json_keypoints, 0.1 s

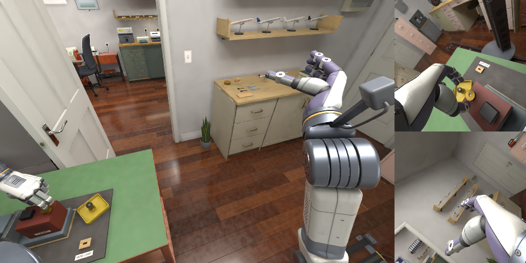R 541 -68 665, 73 66 17, 63 -75 20, 96, tips 15 -12 123, 21 106 124, 4 106 125, -13 107 122, -28 104 102. L 237 665 199, 1 0 -100, -15 99 0, 48, tips 15 -15 124, 23 -78 125, 6 -78 125, -10 -40 64, -22 -40 58. Base. Camera 132 25 778, 74 23 -63, 30 -96 0
{"right": {"points": [453.2, -147.7, 643.9, 503.7, -24.8, 653.0, 577.3, -111.4, 676.2], "thumb": [14.9, -12.0, 123.1], "index": [21.1, 105.7, 124.2], "middle": [3.9, 106.3, 125.3], "ring": [-12.6, 106.7, 121.6], "little": [-28.1, 104.4, 102.2]}, "left": {"points": [236.3, 665.0, 319.0, 232.0, 698.6, 199.0, 242.1, 631.0, 199.1], "thumb": [15.4, -15.1, 123.9], "index": [23.3, -78.5, 125.0], "middle": [6.3, -78.4, 124.9], "ring": [-10.0, -39.5, 64.4], "little": [-22.1, -40.1, 57.9]}, "base": [0.0, 0.0, 0.000]}

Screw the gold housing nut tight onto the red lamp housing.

{"right": {"points": [452.8, -147.9, 644.0, 503.4, -24.9, 653.2, 576.9, -111.6, 676.4]}, "left": {"points": [234.1, 657.1, 326.5, 229.0, 700.4, 207.2, 241.3, 618.1, 205.9], "thumb": [15.4, -3.0, 123.9], "index": [23.3, -90.5, 125.0], "middle": [6.3, -90.4, 124.9], "ring": [-10.0, -39.5, 65.2], "little": [-21.1, -39.7, 58.8]}, "base": [-0.1, 0.1, 0.000]}
